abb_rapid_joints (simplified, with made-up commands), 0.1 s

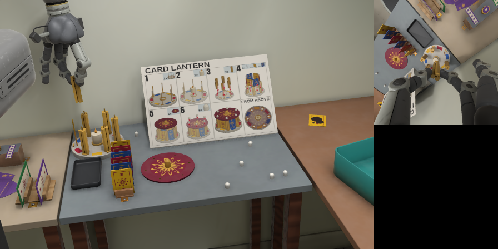R joints 8 58 19 87 -43 51 -45, 652 35 232, -6 -7 -100, 54 84 -9, 14, tips 0 -20 175, 30 96 176, 0 17 177, -30 95 176. Torso joints 908. Camera -506 -407 688, 88 11 -46, 9 -99 -6
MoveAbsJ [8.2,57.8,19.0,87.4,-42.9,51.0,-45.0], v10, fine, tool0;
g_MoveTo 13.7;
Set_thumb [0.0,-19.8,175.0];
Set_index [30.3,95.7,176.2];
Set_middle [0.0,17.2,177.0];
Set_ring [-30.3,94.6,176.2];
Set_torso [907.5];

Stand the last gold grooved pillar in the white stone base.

MoveAbsJ [8.1,59.4,21.4,88.0,-48.5,48.8,-60.1], v150, fine, tool0;
g_MoveTo 0.0;
Set_thumb [0.0,-8.0,170.9];
Set_index [30.3,95.6,176.3];
Set_middle [0.0,-1.7,169.1];
Set_ring [-30.3,95.3,176.1];
